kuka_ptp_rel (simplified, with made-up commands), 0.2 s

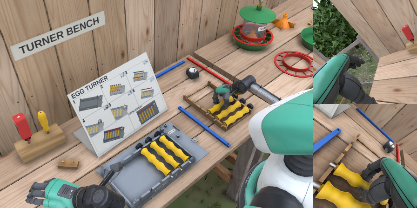R joints -19 43 30 94 46 -56 2, 375 -577 29, -1 -1 -100, 94 -34 -1, 17, tips 15 29 124, 24 62 125, 6 62 125, -10 41 64, -21 39 58. L joints 102 78 -97 124 -144 61 -109, 536 303 321, 42 8 -90, -89 -15 -43, 96, tips 15 12 123, 21 -106 124, 4 -106 125, -13 -107 122, -28 -104 102. Torso joints 356. Base. Camera 81 558 1123, 36 -62 -70, -86 -51 1

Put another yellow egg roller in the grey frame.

R: PTP_REL {A1 -0.69, A2 0.87, A3 1.81, A4 2.15, A5 0.67, A6 -2.38, A7 0.82}
R: GRIP(2.5)
R: SET_thumb({thumb_x 0.2, thumb_y 1.6, thumb_z -0.5})
R: SET_index({index_x -0.1, index_y -2.7, index_z -0.7})
R: SET_middle({middle_x -0.1, middle_y -1.6, middle_z -0.8})
R: SET_ring({ring_x 0.0, ring_y 0.5, ring_z -1.7})
R: SET_little({little_x 0.2, little_y 0.0, little_z -1.4})
